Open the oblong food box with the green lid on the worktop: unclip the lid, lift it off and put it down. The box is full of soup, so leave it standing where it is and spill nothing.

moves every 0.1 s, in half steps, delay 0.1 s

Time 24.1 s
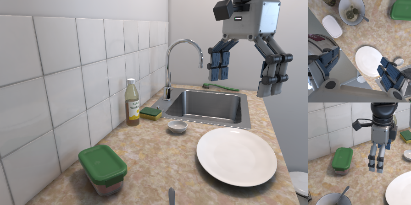C520 R544531354500600500458500591120e601426310

hold
R482508505500508500500
R457518512501520501500
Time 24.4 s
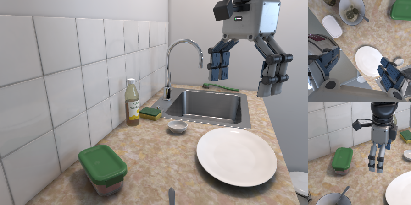C520 R544531354500600500458500591120e601426310

R423532522503534503500
R401544529503544503500
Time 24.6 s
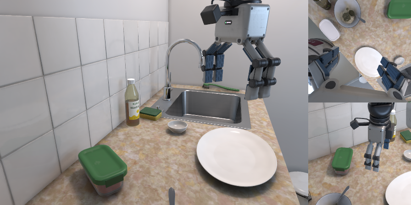C520 R539533356500600501466499594120e597427312

R388550531504550504500
R385554531504552504500
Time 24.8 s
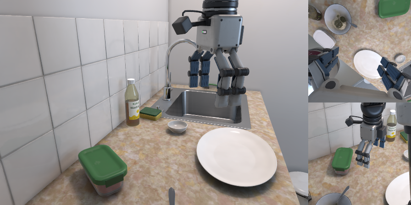C520 R528538359499600502483498598120e589431316

R388554531503552506500
R388556531505552507500
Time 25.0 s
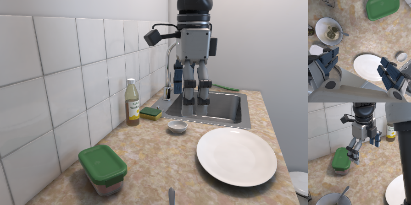C520 R516543362499600503501497600120e580436321

R387558533505552507500
R388562531503552508500
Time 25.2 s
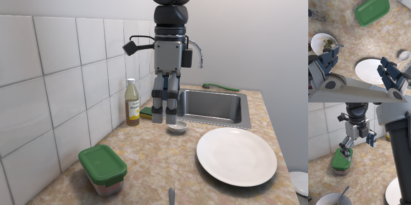C520 R505549365498600505520495598120e570442325

R393564532503552508500
R394566531505552510500
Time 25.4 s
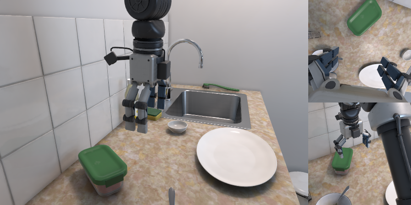C520 R494555369497600506538495593120e561451328

R395570529503552511500
R398576529502552510500
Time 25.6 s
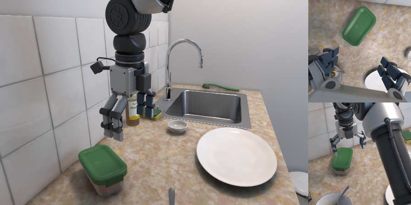C520 R483562372496600508554495584120e553460331

R412574526502548510500
R430566521502540510500
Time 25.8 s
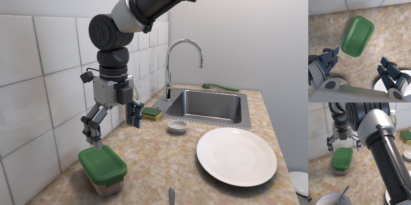C520 R475568374495599509565496575120e546472333

R450550514500528508500
R468534512500518506500
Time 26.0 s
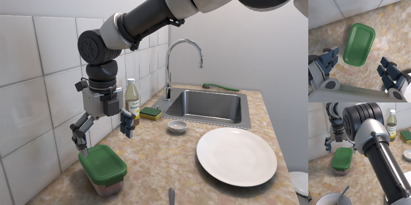C520 R467576376493599511578498563120e541484335

R482520508502510504500
hold
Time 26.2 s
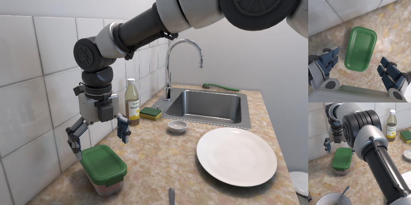C520 R464579377493599511581499558120e539491335

hold
hold
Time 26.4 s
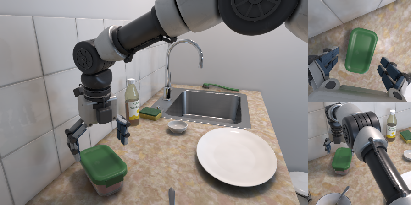C520 R463580377492599512582500557120e539492335

R500500500500500500500
R499504501500500500492
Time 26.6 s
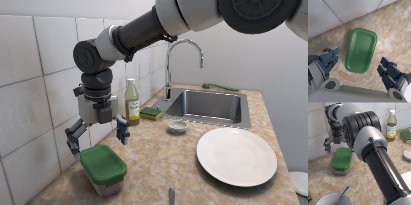C520 R463580377492599512582500558120e539492335

R499520504
R498538509
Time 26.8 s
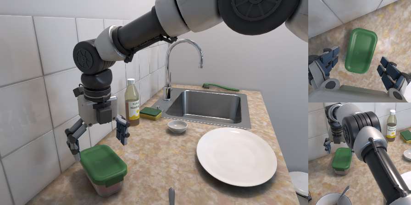C520 R463580377492599512582500558117e539492335

R498552509500502500500
R498552509
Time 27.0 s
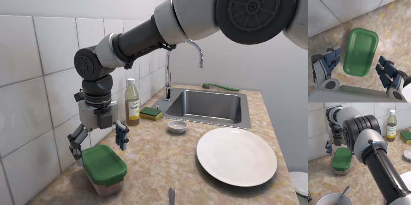C520 R463585378492599512582500558112e538495336

R499542504
R500526503
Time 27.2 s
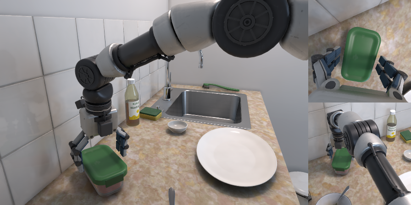C520 R463590379492599512582500557112e538500337

R500512500
hold
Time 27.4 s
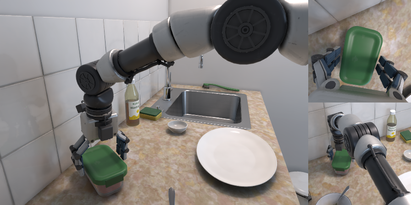C520 R463592379492599512582500557112e537503337

hold
hold
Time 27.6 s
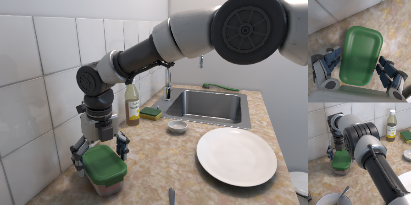C520 R463593379492599512582500557112e537503337

R500500500499500499478
hold
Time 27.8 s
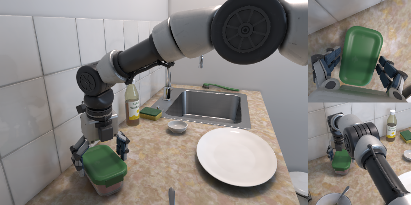C520 R463593379492599512582500557112e537503337

R500500500
hold
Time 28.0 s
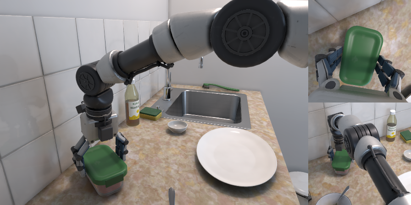C520 R463593379492599511582500557102e537504337

hold
hold
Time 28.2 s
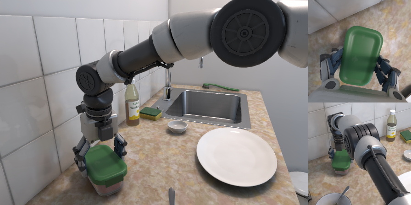C520 R463593379493599511582500557097e537504337

hold
R500496500
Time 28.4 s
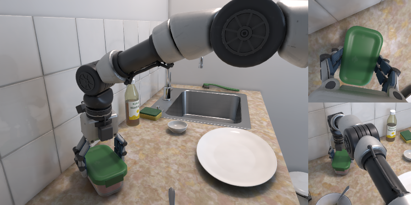C520 R463593379493599511582500557097e537504337

R500492500500500500504
R500486500
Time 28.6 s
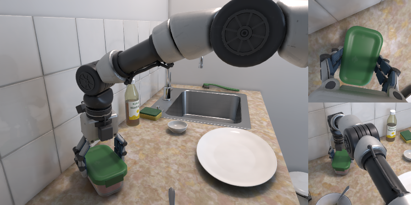C520 R463593379493599511582500557097e537504337

R500476500
R500472500
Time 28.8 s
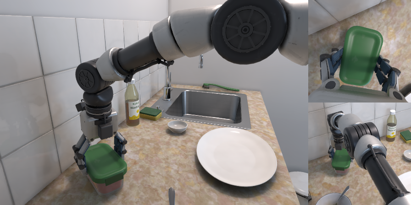C520 R463591379493599511582500557097e538503337

R499466501
R500476500
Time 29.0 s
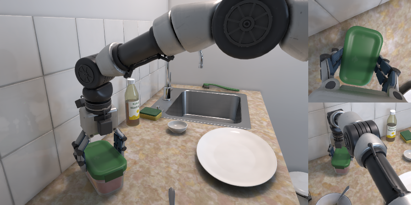C520 R463588379493599511582500557097e538501337

hold
hold
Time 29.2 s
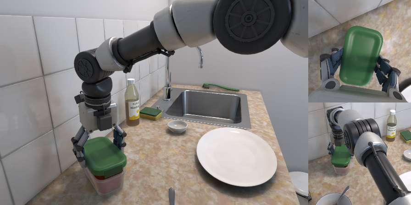C520 R463585379492599511582500557097e538499337

hold
R503498500
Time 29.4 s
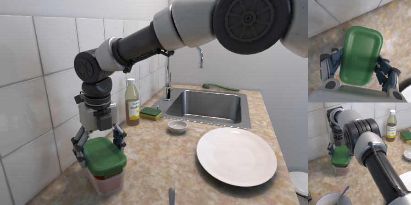C520 R463586379493599511582500557097e538499337

R512488505
R525478511
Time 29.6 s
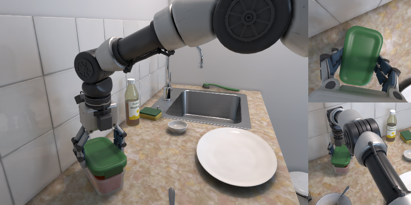C520 R463585379493599511582500557097e538499337

R549474523
R572482533
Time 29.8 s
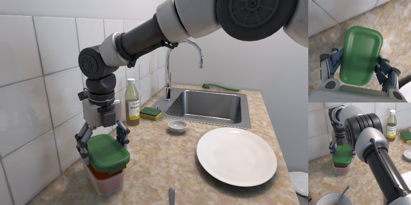C520 R466583381492599511582500557097e539494337

R586494540
R590506541500500500500
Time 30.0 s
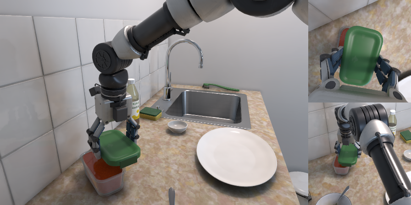C520 R472581383492599511582500557097e543486339

R588516539
R584528538
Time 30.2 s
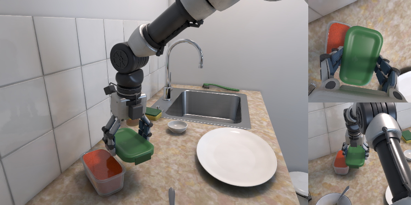C520 R483582389492599511582500557097e547479342

R575544536
R562558529
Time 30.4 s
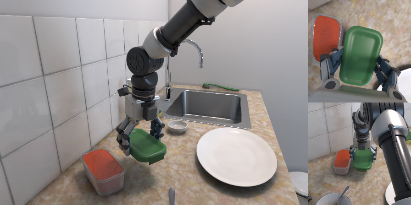C520 R490585392492599511582500557097e551476344

R543566518
R525566509
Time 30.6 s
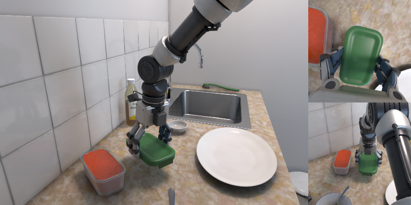C520 R497590395492599511582500557097e553476348

R510552504
R503536503
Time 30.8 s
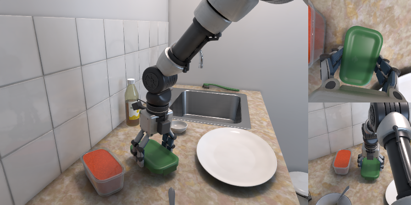C520 R500599396492599511582500557097e553480350

R499520501
R500514500
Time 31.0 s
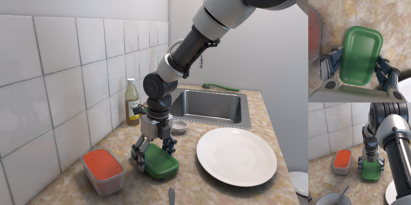C520 R500602396492599511582500557097e552482350

hold
hold
